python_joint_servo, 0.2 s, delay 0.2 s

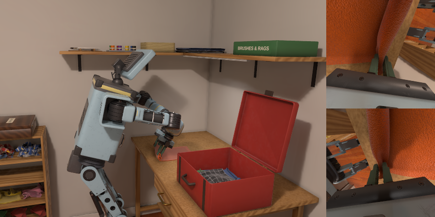R joints 97 2 -110 75 -69 76 -22, 362 30 40, -47 0 -88, 88 -1 -47, 13. L joints 101 35 -116 91 108 -77 -41, 387 208 37, -49 0 -87, -87 0 49, 13. Torso joints 466. Base. Camera -142 -1782 767, 27 94 -21, 96 -28 2
right.servo_j([1.688, 0.043, -1.920, 1.317, -1.204, 1.330, -0.379])
right.gripper.move(0.013)
left.servo_j([1.770, 0.609, -2.023, 1.580, 1.887, -1.349, -0.710])
left.gripper.move(0.013)
torso.move(0.466)
base.move(0.000, 0.000, 0.000)

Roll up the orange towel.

right.servo_j([1.615, -0.017, -1.881, 1.080, -1.082, 1.494, -0.542])
right.gripper.move(0.011)
left.servo_j([1.712, 0.533, -1.997, 1.386, 2.011, -1.496, -0.827])
left.gripper.move(0.012)
